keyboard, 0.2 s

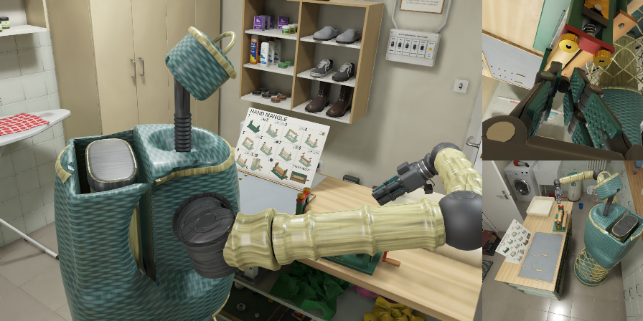R 477 670 1238, -65 72 24, -35 -1 -94, 15. Base. Camera 908, 2 41 91, 100 -4 0

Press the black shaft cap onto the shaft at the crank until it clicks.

> d13 f4 s12 i3 e2 j7 x7
